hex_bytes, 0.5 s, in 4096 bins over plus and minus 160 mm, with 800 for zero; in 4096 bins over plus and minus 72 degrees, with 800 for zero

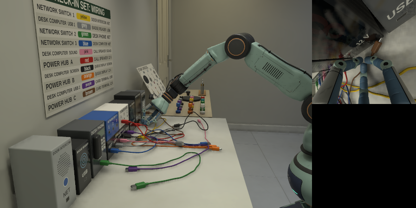R -60 363 1197, -69 70 -17, 68 71 16, 6, tips 0 -11 146, 10 4 146, -9 4 146. Base. Camera 381, 0 22 98, 100 1 0

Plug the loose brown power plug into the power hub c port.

7548D472380C6D96E0F35800800800800800800808811809800800800
